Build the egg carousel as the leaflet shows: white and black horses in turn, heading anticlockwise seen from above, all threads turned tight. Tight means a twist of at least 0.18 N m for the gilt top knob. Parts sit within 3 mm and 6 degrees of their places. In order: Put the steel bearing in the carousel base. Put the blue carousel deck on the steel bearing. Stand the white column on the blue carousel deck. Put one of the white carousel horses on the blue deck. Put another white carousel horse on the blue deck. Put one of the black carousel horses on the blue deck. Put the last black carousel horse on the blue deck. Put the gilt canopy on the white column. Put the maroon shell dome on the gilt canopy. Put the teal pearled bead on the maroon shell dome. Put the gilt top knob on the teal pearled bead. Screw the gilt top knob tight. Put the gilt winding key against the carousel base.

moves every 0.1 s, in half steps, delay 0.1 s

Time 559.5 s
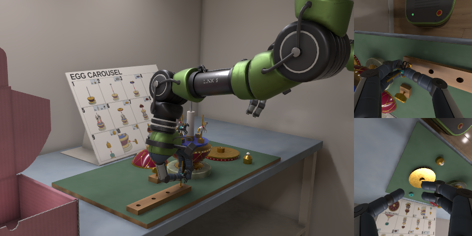C513 R555572581466594502493500400030t500476630i512523631m488523631e638512506 L498596495527591533442542430003t500491635i512470647m488470647e554512434

L500438498
L500424500
L497408507502496502500t500501500i500504499m500504499
L493402517504492501500t500503501m500506499
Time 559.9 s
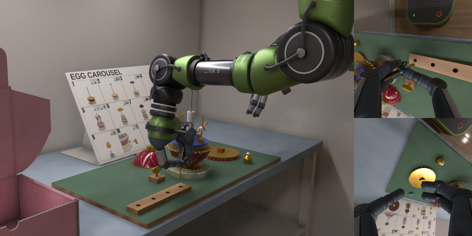C513 R555572581466594502493500400030t500476630i512523631m488523631e638512506 L497586495526591533442542430002t500490634i512470647m488470647e556512432

L475414547509480507500m500508498
L458434576516468509500i500504499m500511498
L445448596520458511500t500497499m500511497
L442452601524454510500t500494497
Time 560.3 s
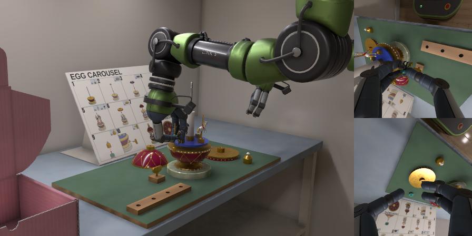C513 R555572581466594502493500400030t500476630i512523631m488523631e638512506 L492572504518589541450544425006t500494636i512470647m488473647e554512434

L442452603524452510500
L446448600526450510500
L448444600528446507500m500499500
L450440602530444507500t500493496
